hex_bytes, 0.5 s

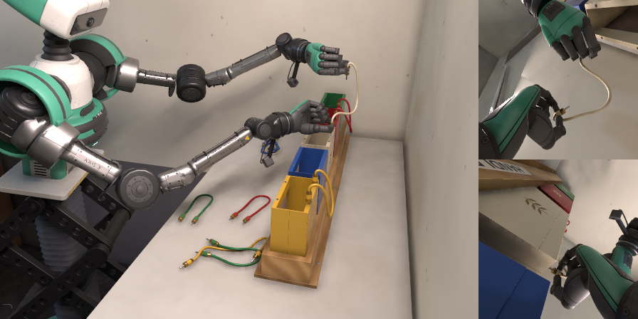R 255 422 1124, 98 3 -18, 18 -3 98, 0, tips 18 35 106, 19 56 108, 7 45 63, -10 43 56, -22 42 51. L 296 288 1190, 96 4 -29, 29 -4 96, 0, tips 18 -35 106, 19 -56 107, 6 -45 63, -10 -43 56, -22 -42 51. Base. Camera 641, 0 42 91, 100 1 0

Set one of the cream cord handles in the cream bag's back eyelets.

89F7F07F3800800800FFB800800800800800800800800800800800800800800800800800800800800800FFF800800800800800800800800800800800800800800800800800800
